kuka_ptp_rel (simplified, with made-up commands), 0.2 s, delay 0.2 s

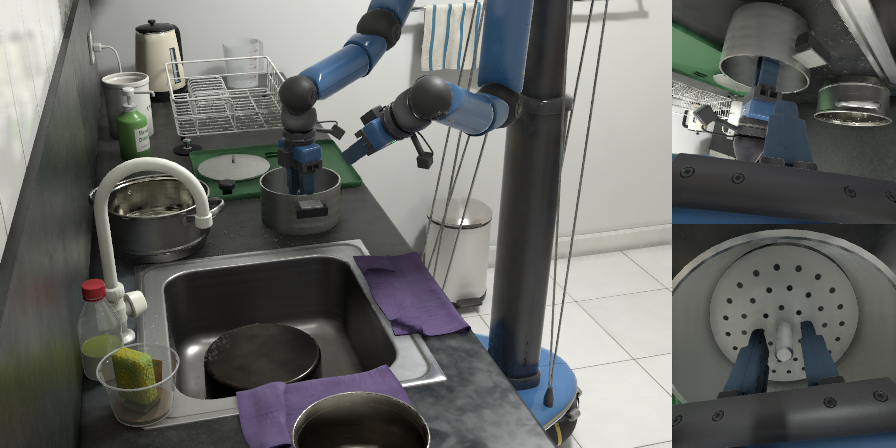R joints -42 40 44 0 -84 20, 504 170 950, 0 0 -100, -37 93 0, 34. L joints 43 -2 116 53 -107 -73, 432 308 1085, 49 -59 -64, 76 65 0, 0. Torso joints 836. Base. Camera 806 1721 1630, -21 -88 -43, -97 24 -1

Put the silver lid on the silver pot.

R: PTP_REL {A1 0.02, A2 -0.60, A3 2.91, A4 -0.01, A5 -2.31, A6 -0.01}
L: GRIP(0.2)
